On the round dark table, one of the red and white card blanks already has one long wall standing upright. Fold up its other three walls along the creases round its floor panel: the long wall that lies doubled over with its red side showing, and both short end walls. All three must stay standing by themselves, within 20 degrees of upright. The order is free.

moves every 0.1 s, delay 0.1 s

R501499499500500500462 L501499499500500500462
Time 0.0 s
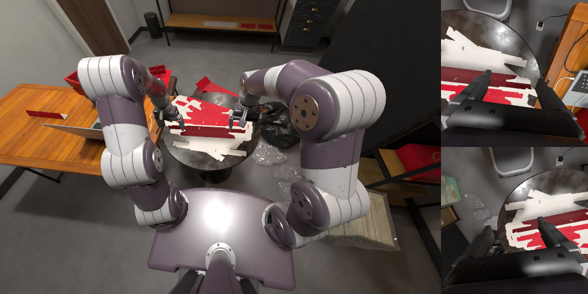C560 R527627345500600499401500510094e545536287 L444646360500600499401500512094e453542308

R503500501501500501500 L502499500500502500500
R507502503502499502500 L505500501500506500500
R512504506503498503500 L509502503501511500500
R517505509504497505500 L513503504501516500500
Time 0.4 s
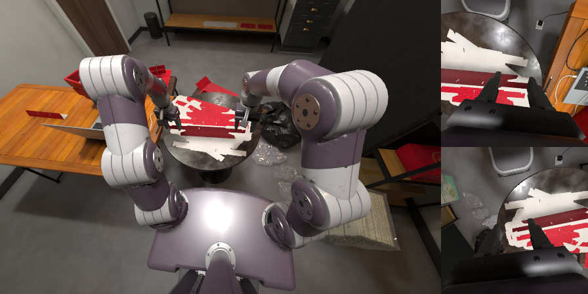C560 R529628346498600501400498509056e546536287 L445646361500600499401500517056e454543309

R520506512505496506500 L514503505501518501500
R520507512505496506500 L515503506501519501500
R520507511505496506500 L515503506501519500500
R520506511505496506500 L514503506501519500500
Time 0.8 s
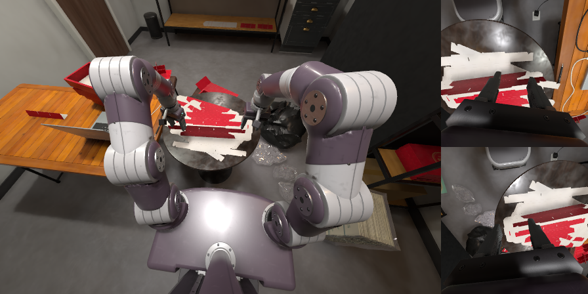C560 R536631351489599507401489504056e550537288 L451648363499600500409499542056e456544311

R520506511505496505500 L514503505501519500500
R520506512505497505500 L515503505500519500500
R520507512505497506500 L515503505500519500500
R519507512505496506500 L514503506501519500500
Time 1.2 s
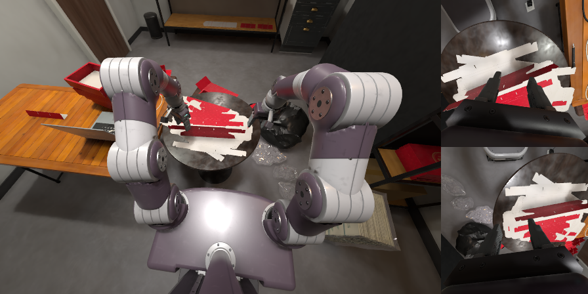C560 R545634356480597512402481497056e555538291 L457649366499600501424499565056e459545313

R519506511505496506500 L514504506501518500500
R519506511505496505500 L514504506501518501500
R517505510505497505500 L514503505501519501500
R514504507504498504500 L514503505501519500500
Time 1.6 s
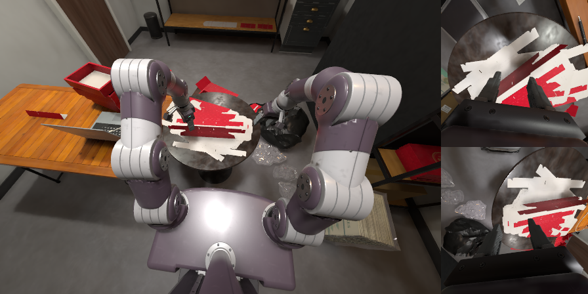C560 R552637362471594517404473490056e561542295 L462651369499600502445498583056e461547315

R509502504 L514503506501519500500
L514503506501519500500
L514503506501519500500
L514503505501519500500
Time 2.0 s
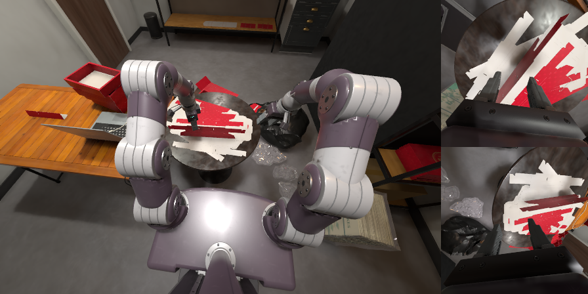C560 R555638363468593519405470488056e563543297 L468653372499600503470497595056e464549317

L515504505501519500500
L514503506501518500500
L513503505501516500500
L510502503501513500500
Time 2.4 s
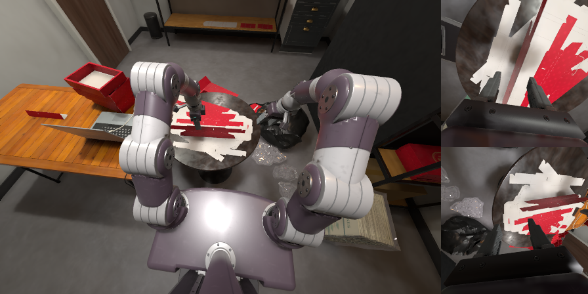C560 R555638363468593519405470488056e563543296 L474655374500600504496496600056e467551319

L506501502500508500500
hold
hold
hold
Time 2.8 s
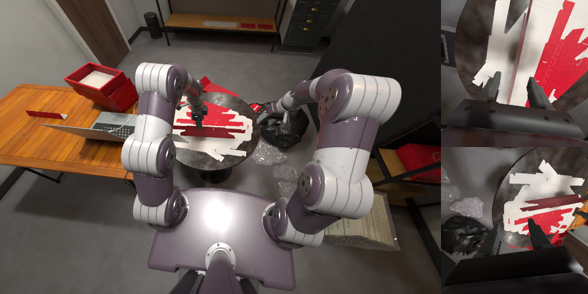C560 R555638363468593519405470488056e563543296 L476655375500600504506496600056e469553320

hold
hold
R499498498 L499498498
hold
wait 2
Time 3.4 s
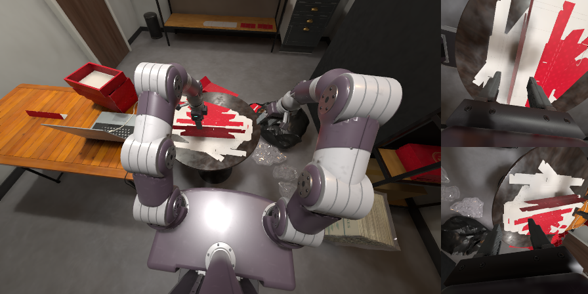C560 R555638363468593519405470488056e563543296 L476655375500600504506496600056e468552320

L500501499500500500495
L499507499
L498514500501501500495
L496524501
L496530502500501500495
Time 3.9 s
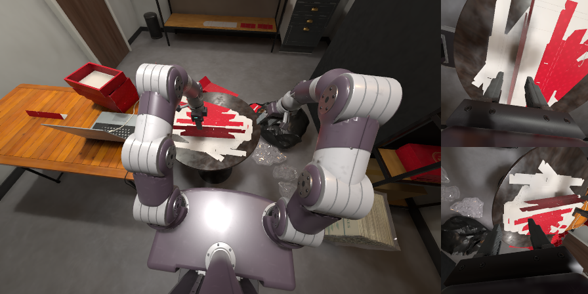C560 R555638363468593519405470488056e563543296 L476658375500600504506496600047e468554321

L498534501
L499533501500500500495
L500527500
L500519500501500500495
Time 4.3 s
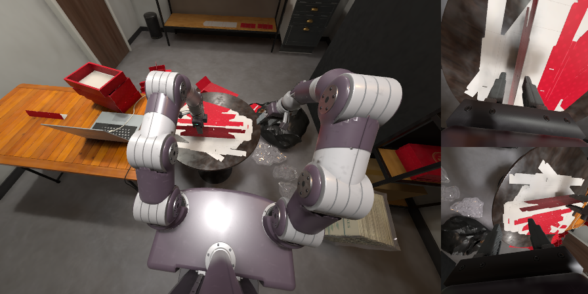C560 R555638363468593519405470488056e563543296 L475672376500600503507497600037e469562327

L500509499
L500502499501500500495
hold
L500499499500500500495
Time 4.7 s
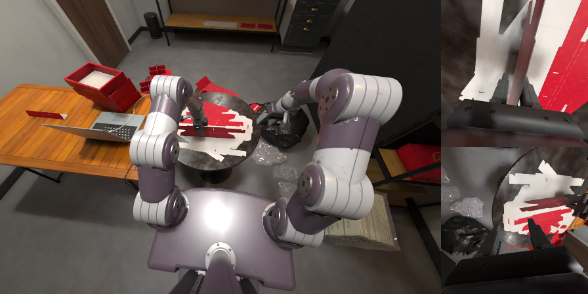C560 R555638363468593519405470488056e563543296 L475677376500600504507496600027e469566329

hold
L499499500500500500495
hold
L500499499500500500495
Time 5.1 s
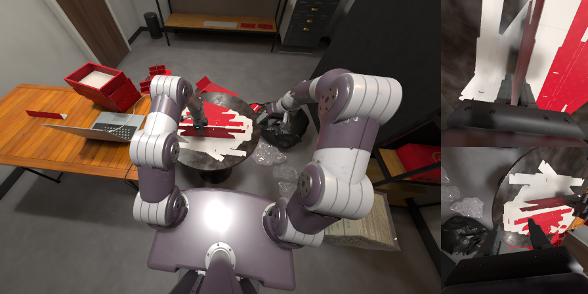C560 R555638363468593519405470488056e563543296 L475677376500600504507496600017e469566329

hold
L500499499500500500497
hold
L500499499500500500497
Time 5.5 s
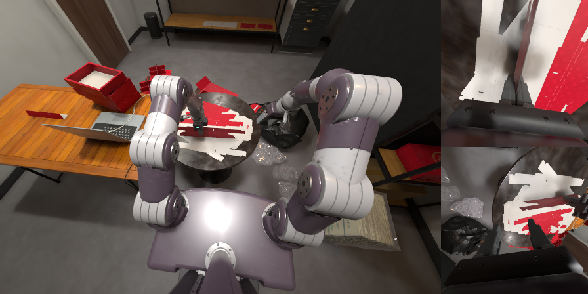C560 R555638363468593519405470488056e563543296 L475677376500600504507496600007e469566329

hold
hold
hold
L499496498501499498500
L499492496500498495504
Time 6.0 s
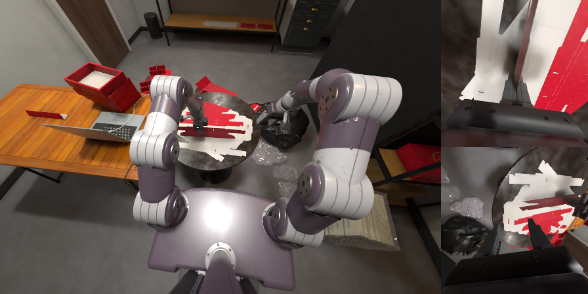C560 R555638363468593519405470488056e563543296 L475677376500600504507496600005e469566329

R500499499 L497487491499497489500
L496482486499496485500
L495479484500496482500
L495479483500495481500
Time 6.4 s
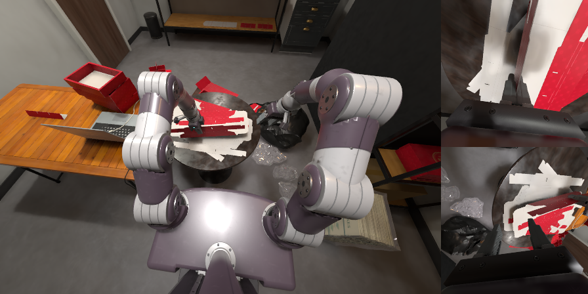C560 R555638363468593519405470488056e563543296 L474672372516599504502496600005e464561326

L493480483500495480500
L493481483500495481500
L494485486500496485500
L496490490500497490500
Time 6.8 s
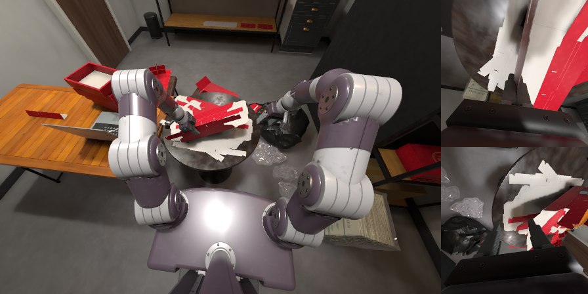C560 R555638363468593519405470488056e564543296 L471664366542591507494496600005e454556320

L501498495500499499500
L506506498499500507500
L512513500498500514500
L515517500499500517500
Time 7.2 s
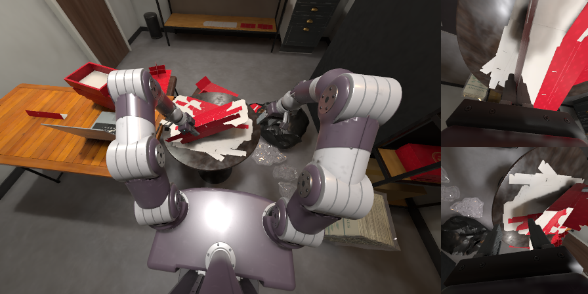C560 R555638363468593519405470488056e564543296 L472664364540591506492497600005e453555319

L515519500499500519500
L513519500499500519500
L512516501499500519500
L512511500499499518500
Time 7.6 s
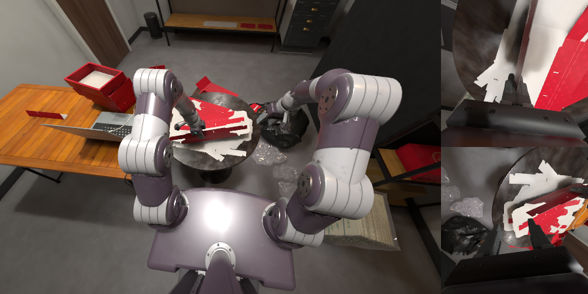C560 R555638363469593519405470488056e563543296 L478673364513599504493497600005e465557322

L512497500499499518500
L512483499500500519500
L511473500500500519500
L510473499499500517500
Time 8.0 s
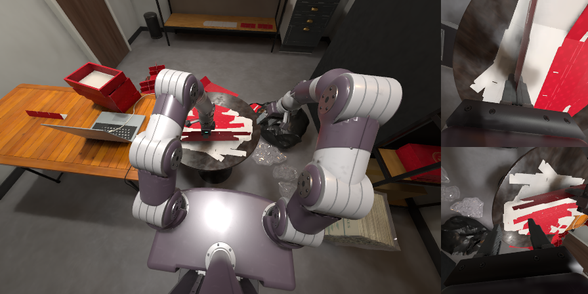C560 R555638363468593519405470488056e563543296 L483670365486599503493496600005e477558322

L506483500499500511500
L502496499500500503500
L495510499500500494500
L489520499501500487500
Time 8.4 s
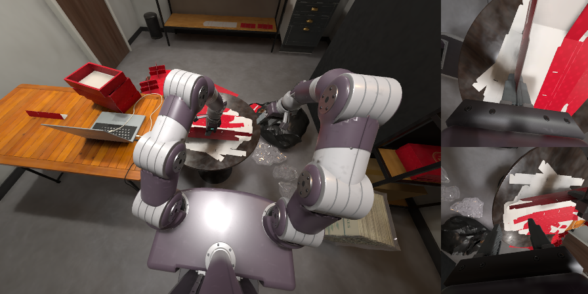C560 R555638363468593519405470488056e563543296 L485665365475597503494496600005e483557320

L487526499501500483500
L489525499501500484500
L492518500501500489500
L495510499501499494500
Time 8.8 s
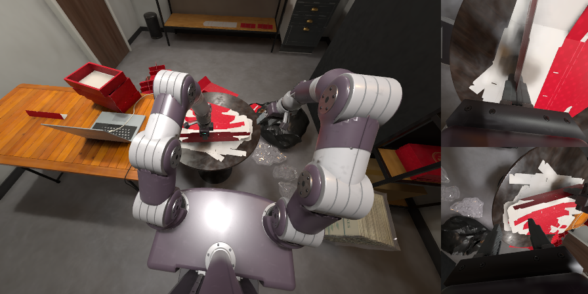C560 R555638363468593519405470488056e563543296 L481676365497600503493497600005e475559324

L498504499
hold
hold
hold
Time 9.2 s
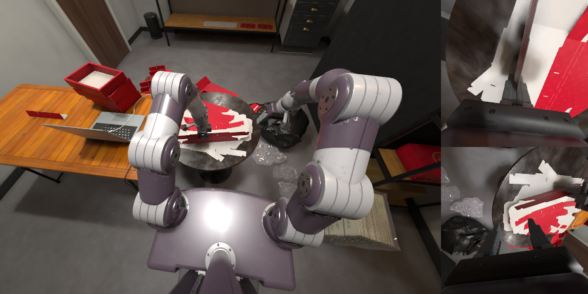C560 R555638363468593519405470488056e563543296 L480677365500600504492496600005e473561325

L500500499500500500525
hold
hold
hold
R499502501500499501500 L500493499
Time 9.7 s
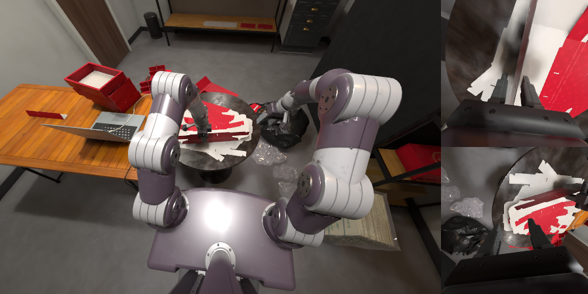C560 R555638363468593519405470488056e563543296 L480678365500600504493496600030e473561325

R497506507 L500483499
R496512514 L499471500
R494517520500499501500 L497459500
R492520523499499502500 L490459505501500501500
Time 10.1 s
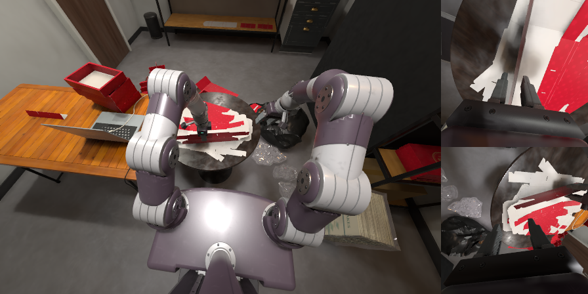C560 R554641366467593519406469487056e563546300 L480671365500600504492496600030e472557322

R491521525 L480469514502500503500
R491522526500499501500 L469482522502500504522
R492522525500499501500 L462492528502501505500
R492522525500499502500 L457500528503501505500
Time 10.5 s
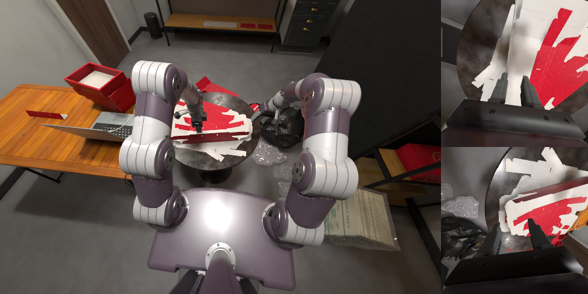C560 R551650377465592517407467487056e563555311 L472658370497600507493493600039e468550318

R491521525500499502500 L454507526503501505500
R491521525 L453510524504501505500
R492521525500499501500 L453512523504501505500
R493519523 L456514522503500505500
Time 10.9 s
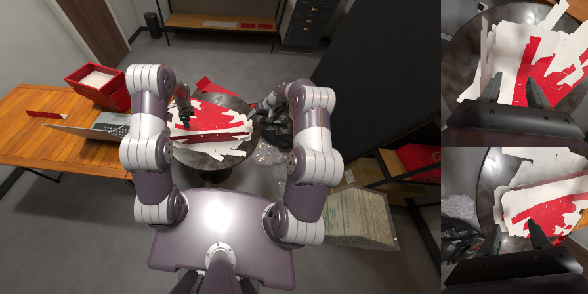C560 R547659387463592515407465486056e563568320 L454660381491599510495490599052e460556324

R494515518500499501500 L462520519502500505500
R496509511 L474523513502500504500
R499503504501500501500 L487524506
L496518501
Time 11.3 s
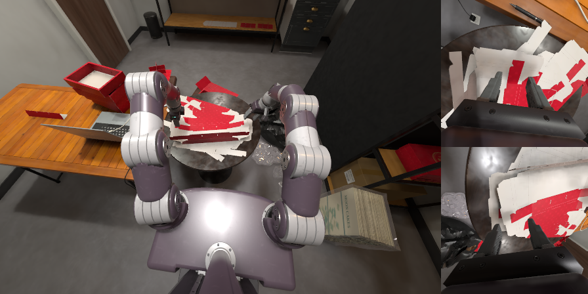C560 R545666394462592513408464485056e562579326 L439668389485598513496487599052e454564329

L500509499
hold
hold
hold
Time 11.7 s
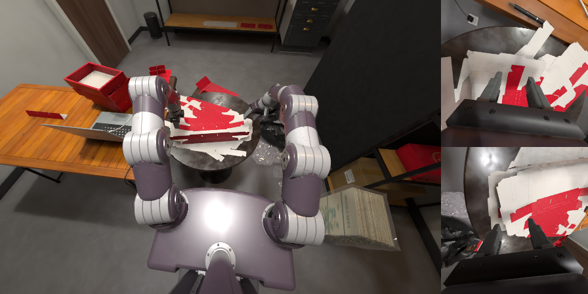C560 R545666395461591514408463484056e562579326 L438673389485598513496486599052e453568331

hold
hold
L501499500
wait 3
L500504500
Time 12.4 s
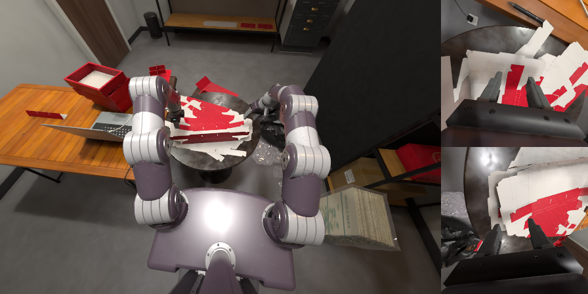C560 R545666395461591514408463484056e562579326 L438673390484598513496486599052e453568332

L500511501500500501500
L500518503500500502500
L499520503500500502500
L499518502500500502500
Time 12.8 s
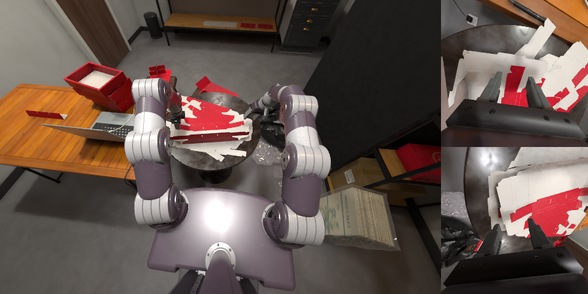C560 R545666395461591514408463484056e562579326 L438678391483598513496486599052e453572334

R500499499 L498514501
L498509501
L499506500
L500502500
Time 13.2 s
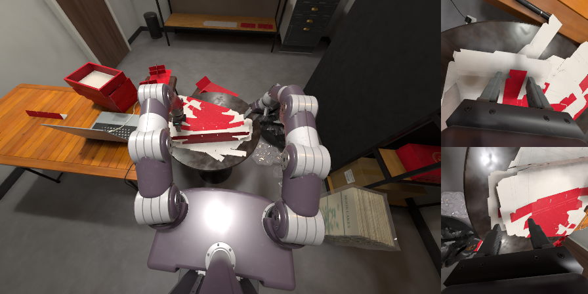C560 R545666395461591514408463484056e562579326 L437685391482597513496486599052e453577336

L500500500
hold
L500499499500500500497
hold
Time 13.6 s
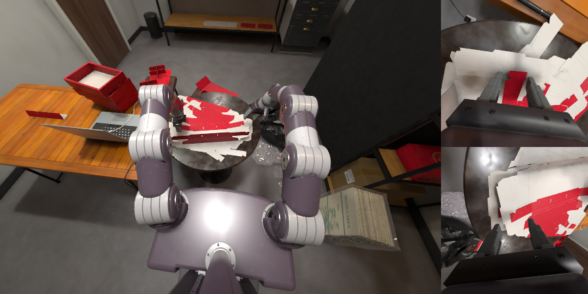C560 R545666395461591514408463484056e562579326 L437685392482597513496486599052e453578336

L500499499501500500497
hold
L500499499500500500497
hold
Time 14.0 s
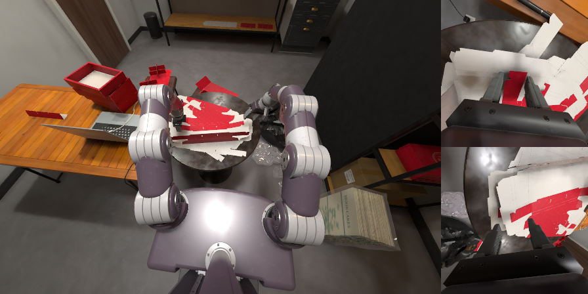C560 R545666395461591514408463484056e562579326 L437686392482597514496485599046e453578336

L501499499500500500497
hold
L500498499500500500497
hold
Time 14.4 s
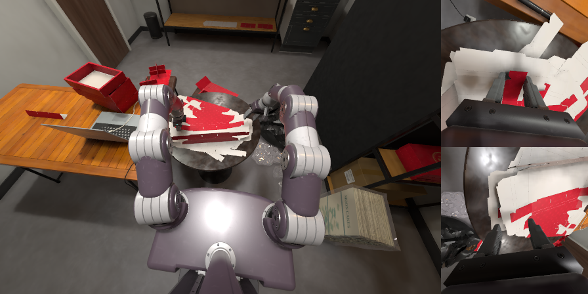C560 R545666395461591514408463484056e562579326 L437686392482597513496486599040e453578336

L500499499500500500497
hold
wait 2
L500497500498500500500
L500495500495500500500
